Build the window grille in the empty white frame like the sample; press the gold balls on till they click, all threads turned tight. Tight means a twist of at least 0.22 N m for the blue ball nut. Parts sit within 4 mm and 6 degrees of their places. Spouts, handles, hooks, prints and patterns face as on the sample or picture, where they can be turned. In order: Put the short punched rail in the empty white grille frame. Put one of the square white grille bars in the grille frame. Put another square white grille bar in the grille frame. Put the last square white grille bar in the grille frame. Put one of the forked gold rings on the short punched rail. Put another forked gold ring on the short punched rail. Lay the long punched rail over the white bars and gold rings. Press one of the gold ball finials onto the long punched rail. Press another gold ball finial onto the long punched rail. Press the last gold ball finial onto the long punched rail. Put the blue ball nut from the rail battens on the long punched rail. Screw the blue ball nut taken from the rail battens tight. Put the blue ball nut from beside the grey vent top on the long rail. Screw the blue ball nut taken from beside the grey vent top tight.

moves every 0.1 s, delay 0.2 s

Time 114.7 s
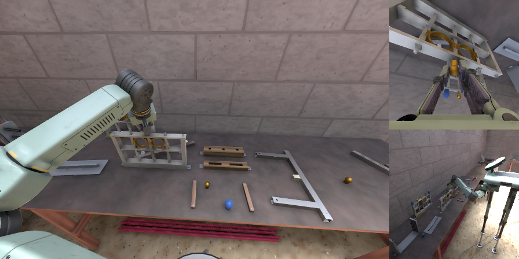C535 R448578366479585548410501457020e417557264 E504535

R500503500e499505502
R500505501
R500507502
R499509502
R499512502
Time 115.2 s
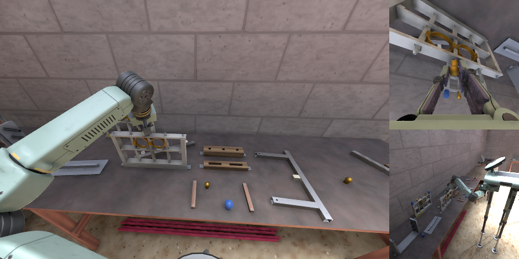C535 R448578366479585548410501457020e417558265 E504535

R499514503
hold
hold
hold
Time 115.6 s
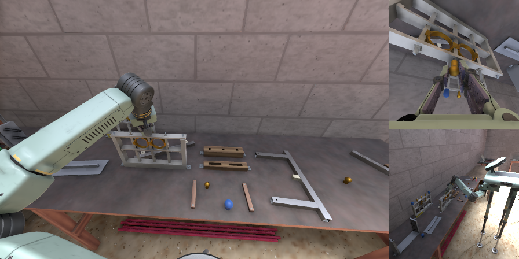C534 R448579367478584550410502457020e416559265 E504535

R499511502
R499507501
R500503500
R500500499
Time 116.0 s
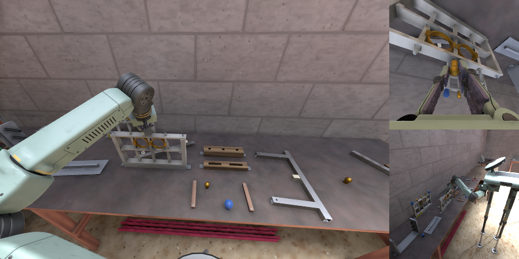C534 R448579367478584550410502457020e416559265 E504535

R500496499
R500494499
R500494500
hold
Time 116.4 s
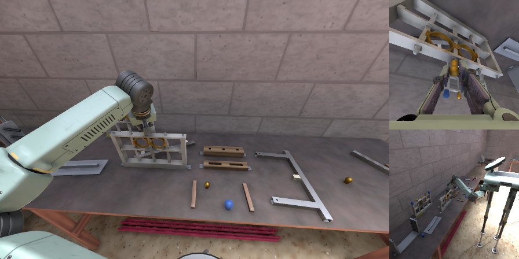C535 R448578366479585548410502457020e417558264 E504535

hold
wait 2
R500501499
R500503499
R500504499
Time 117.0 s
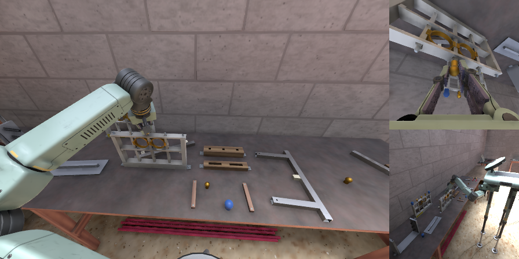C535 R448577366479585548410501457020e417557265 E504535

R500504500500499500517
hold
hold
hold
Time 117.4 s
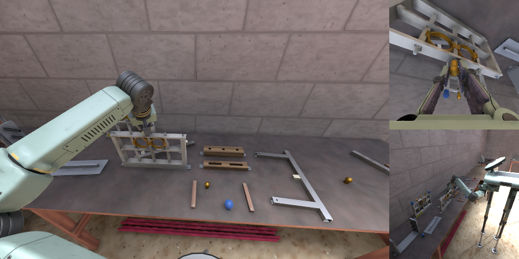C535 R448578366478585549410502457020e417558264 E504535

hold
hold
hold
hold
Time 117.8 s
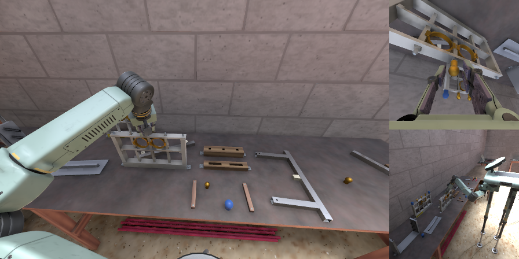C535 R448579366478585548410502456037e417558265 E504535

R502493496
R506485491500501500511
R516482488500502500500
R527485487500504500500
R539493490500507500500
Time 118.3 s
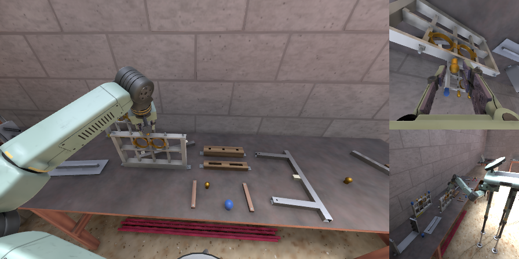C535 R449575364478585548410502457037e417556264 E504535

R548502492500509500500
R552507494500509500500
R554508494500510500500
R552508494500510500500
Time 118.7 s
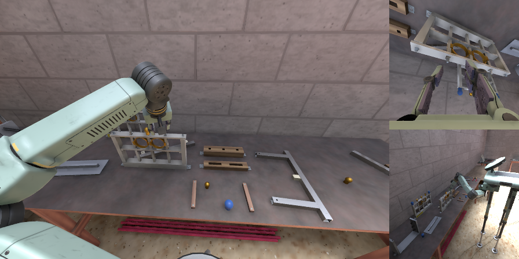C535 R468573360484585551406501467048e419553266 E504535

R553508494500510500500
R553507494500510499500
R554507494499510499500
R553507494499510500500e519493531
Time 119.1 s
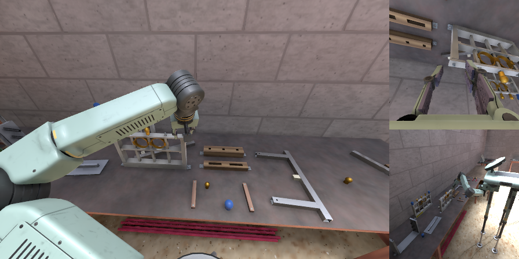C535 R492576357491584553402501481048e423549276 E504535

R553508494500510500500e520496533
R554508494500510499500e523507541
R553507493500509499500e526507541
R553507494500510500500e529499535
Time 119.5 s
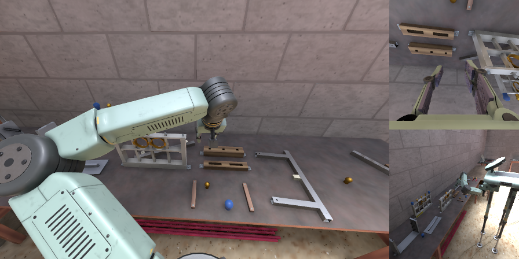C535 R515579355498585553400501496048e431546290 E504535

R552507494501510500500e531496530
R553508493501510499500e535508536
R553509494500510499500e537511536
R554509494500510500500e539503530
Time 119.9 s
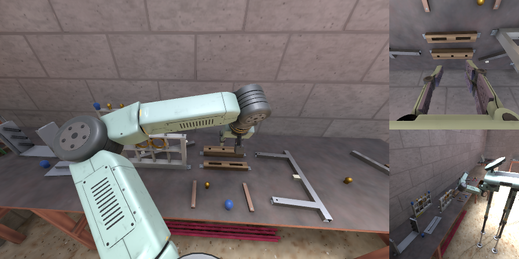C535 R538582352506584553401501510048e444546306 E504535

R553509493500510500500e538497523
R553510493500510499500e540499521
R551511494500510499500
R552513494501510500500e541505518
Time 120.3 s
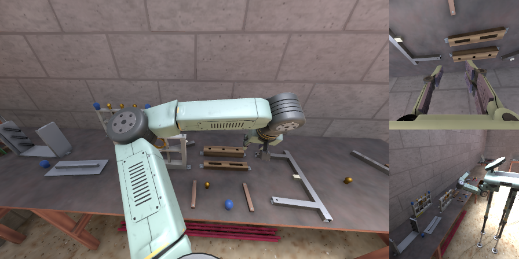C535 R562586349514585552403501525048e461548320 E504535

R552513494501510500500e544518521
R553514494500510499500e545520519
R551514494500510499500e542514513
R551514494501510499500e541508508
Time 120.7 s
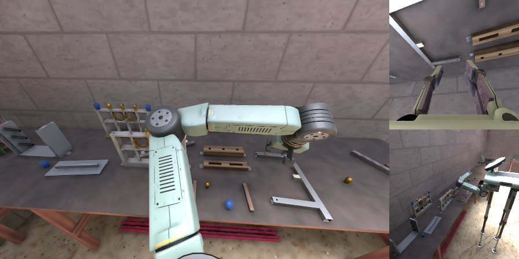C535 R584592347521584549408500539048e480551328 E504535

R551514494501510499500e540507505
R551514494500510499500e541510504
R552514494500510500500e541511502
R551514495500510500500e542510499
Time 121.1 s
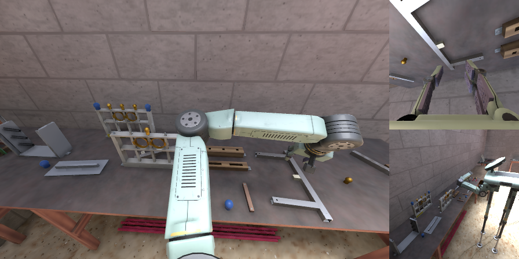C535 R607598344528584546415500552048e499556333 E504535

R551514495500510499500e539510497
R551514495501510499500e538513496
R552515494501510499500
R551514494500509499500
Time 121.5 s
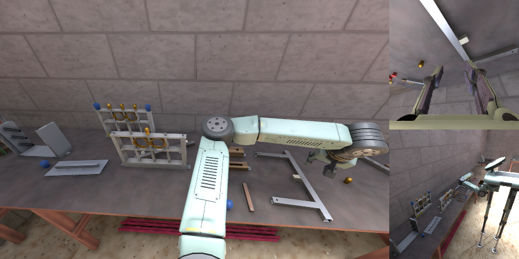C535 R630605341535584541423500564048e518560333 E504535

R552514495500510499500
R551513495501510499500
R550515495501510499500
R546518498500508499500
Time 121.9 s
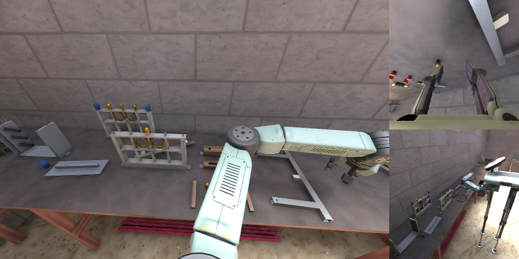C535 R653611339540584536434500575048e536566329 E504535

R539521502500506499500
R527519505501504499500
R514515506
R506508505
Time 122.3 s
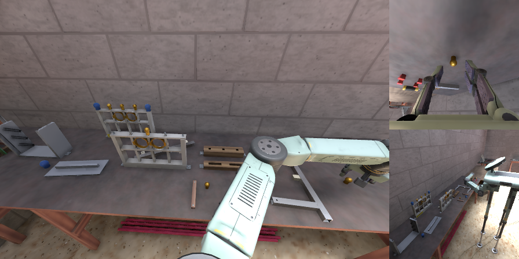C535 R671620337544585531442500582048e553572320 E504535

hold
hold
hold
hold
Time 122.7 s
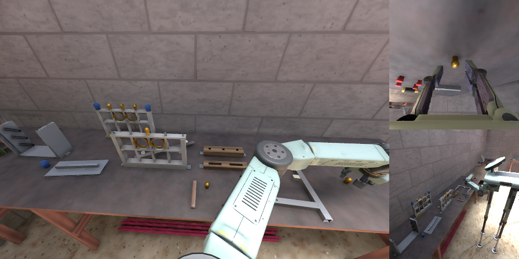C535 R674623339544584531443500582048e556574318 E504535

R503506504499500500489
R506512507
R508516507
R508516507500500499486
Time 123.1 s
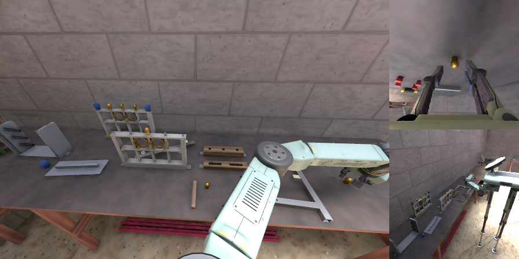C535 R675624340544584531443500582046e557575318 E504535

R507515506
R506512504
R504506502501500500500
hold
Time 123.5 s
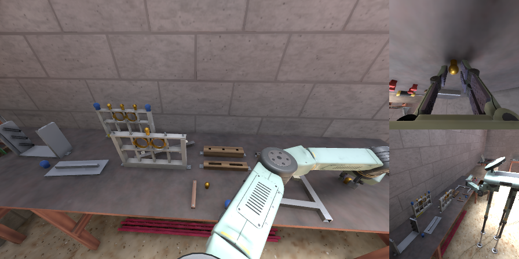C535 R678631343545584530443501582029e560579316 E504535

hold
R500500500500500500471
R500500500
hold
hold
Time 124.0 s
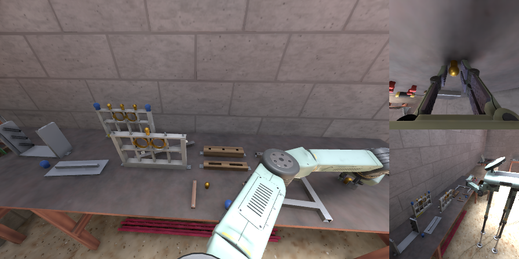C535 R678632343545584531443500582029e561580315 E504535

hold
hold
hold
hold
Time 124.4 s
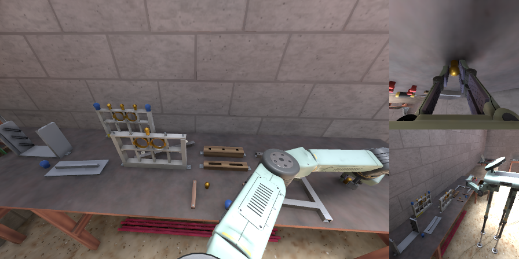C535 R678632343545584531443500582021e561580315 E504535

R500492500
R500482500
R500471500
R500466500
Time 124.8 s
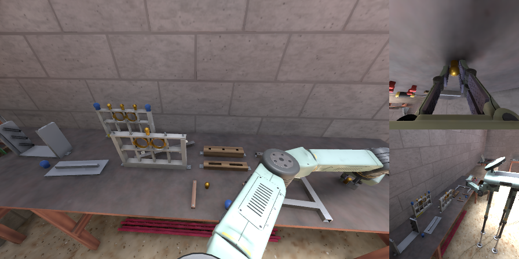C535 R678632343545584531443500582021e561579315 E504535

R500471500
R501479500
R500490500
R500497500
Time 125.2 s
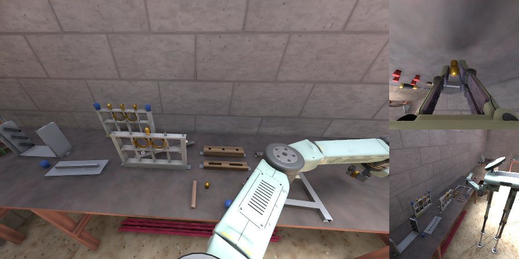C535 R678618343545584531443500582021e561573314 E504535

hold
hold
R491498501500498500500
R481496502500496500500e483499514
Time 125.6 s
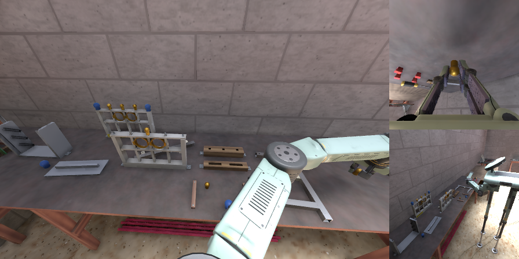C535 R678616343545584531443500582021e561572314 E504535

R468492505500495500500
R457490505499493500500
R449488506499492500500
R447488506499491501500
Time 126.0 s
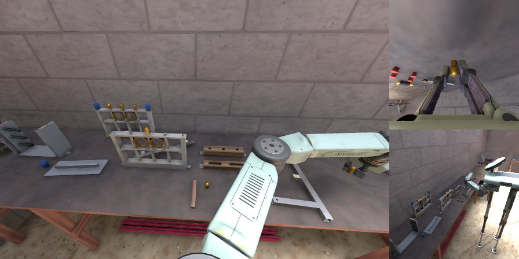C535 R668613344543583534438500578021e554570319 E504535

R447489507499491501500
R447489507499491501500
R446488507499490501500e457490512
R446488506500490501500e459490509
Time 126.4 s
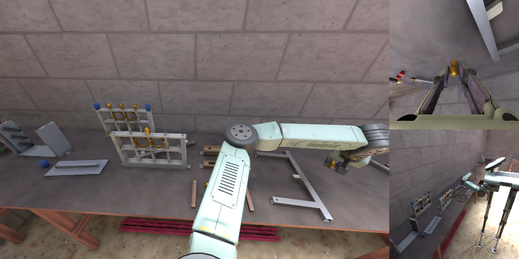C535 R649608346540583538429501571021e534564329 E504535

R447488506500491501500e457491507
R447488507499491501500
R447488507499491501500
R446488506499490501500
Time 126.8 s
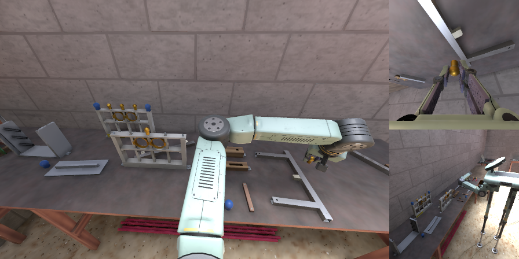C535 R623603349533583544419501559021e515561333 E504535

R447488506499490501500
R447488507500491501500
R447489507500491500500e457495493
R447488506499490500500e457497491
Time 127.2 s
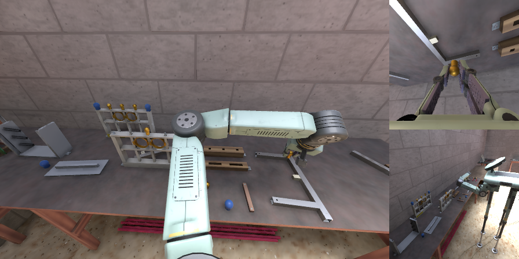C535 R599597352527584548412501547021e496556333 E504535

R446488506499490501500e458497489
R446488507500491501500
R447488506500491501500
R447488506499491501500
